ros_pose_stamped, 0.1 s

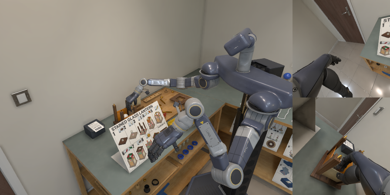R 548 -511 134, 8 -1 -100, 95 30 7, 8, tips 15 35 125, 25 57 126, 7 58 126, -10 43 56, -22 41 51. L 535 209 362, 0 0 -100, -100 0 0, 96, tips 15 12 123, 21 -106 124, 4 -106 125, -13 -107 122, -28 -104 102. Base. Camera 733 759 963, -20 -84 -49, -96 26 -4
right_pose: {position: {x: 0.5479, y: -0.5111, z: 0.1337}, orientation: {x: 0.592, y: 0.805, z: 0.016, w: 0.035}}
right_gripper: {position: 0.0078}
right_thumb: {thumb_x: 0.0146, thumb_y: 0.0346, thumb_z: 0.1246}
right_index: {index_x: 0.0246, index_y: 0.0568, index_z: 0.1259}
right_middle: {middle_x: 0.0066, middle_y: 0.0580, middle_z: 0.1256}
right_ring: {ring_x: -0.0100, ring_y: 0.0431, ring_z: 0.0562}
right_little: {little_x: -0.0219, little_y: 0.0414, little_z: 0.0513}
left_pose: {position: {x: 0.5351, y: 0.2091, z: 0.3622}, orientation: {x: 0.707, y: -0.707, z: -0.001, w: 0.000}}
left_gripper: {position: 0.0960}
left_thumb: {thumb_x: 0.0150, thumb_y: 0.0120, thumb_z: 0.1231}
left_index: {index_x: 0.0211, index_y: -0.1057, index_z: 0.1242}
left_middle: {middle_x: 0.0040, middle_y: -0.1062, middle_z: 0.1253}
left_ring: {ring_x: -0.0125, ring_y: -0.1069, ring_z: 0.1216}
left_little: {little_x: -0.0281, little_y: -0.1044, little_z: 0.1022}
base: {forward: 0.0000, left: 0.0000, turn_left: 0.000}

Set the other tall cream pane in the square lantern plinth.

right_pose: {position: {x: 0.5468, y: -0.5127, z: 0.1726}, orientation: {x: 0.599, y: 0.800, z: 0.016, w: 0.034}}
right_gripper: {position: 0.0122}
right_thumb: {thumb_x: 0.0147, thumb_y: 0.0340, thumb_z: 0.1246}
right_index: {index_x: 0.0236, index_y: 0.0608, index_z: 0.1259}
right_middle: {middle_x: 0.0066, middle_y: 0.0603, middle_z: 0.1255}
right_ring: {ring_x: -0.0100, ring_y: 0.0421, ring_z: 0.0602}
right_little: {little_x: -0.0218, little_y: 0.0406, little_z: 0.0551}
left_pose: {position: {x: 0.5347, y: 0.2092, z: 0.3622}, orientation: {x: 0.707, y: -0.707, z: -0.001, w: 0.000}}
base: {forward: 0.0000, left: -0.0001, turn_left: -0.001}
